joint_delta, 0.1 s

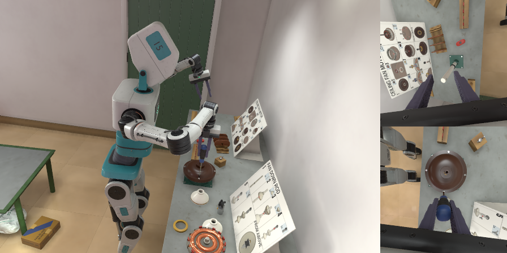R joints 108 43 -92 111 -75 95 164, 407 -170 217, 0 0 -100, 100 -9 0, 29. L joints 99 71 -61 120 89 -110 -44, 423 353 320, 39 11 -91, -92 2 -39, 55. Torso joints 398. Base. Camera 268 -1362 1024, 4 88 -48, 99 1 11

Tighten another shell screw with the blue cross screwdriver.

R499500504499501503325471 L498501499502499502501500 T501 B500500500
